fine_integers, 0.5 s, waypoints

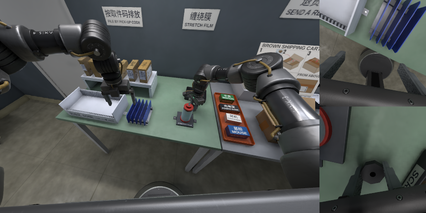R 636 -271 15, 0 0 -100, 97 23 0, 40. L 513 168 212, 0 0 -100, 0 -100 0, 110. Base. Camera 129 -4 597, 67 -3 -74, -5 -100 0
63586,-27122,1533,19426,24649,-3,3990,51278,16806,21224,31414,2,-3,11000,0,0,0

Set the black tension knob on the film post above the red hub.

60051,-24258,15746,14090,28054,3,2960,51279,16821,21221,31414,3,-1,11000,-3,0,3
